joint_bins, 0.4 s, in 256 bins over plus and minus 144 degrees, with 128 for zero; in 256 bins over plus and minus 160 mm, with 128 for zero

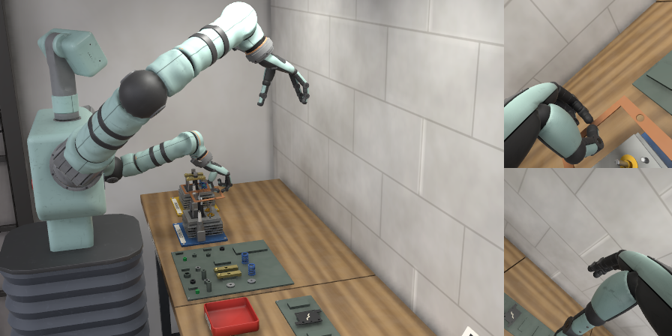R joints 130 79 -96 89 -106 95 -172, 484 -283 1465, 0 0 -100, 100 0 0, 81, tips 13 -10 103, 18 89 104, 3 90 105. L joints 10 44 -3 110 69 -92 51, 447 340 1028, -4 -12 -99, -100 -2 4, 0, tips 15 -28 91, 16 -45 91, 5 -37 57. Torso joints 405. Base. Camera 85 -1639 1756, 22 93 -30, 97 -24 -3

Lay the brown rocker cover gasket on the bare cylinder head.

128 128 128 128 128 128 128 255 128 128 128 128 128 128 128 128 128 123 127 129 124 125 135 122 1 128 128 128 128 128 128 128 128 128 128 128 128 128
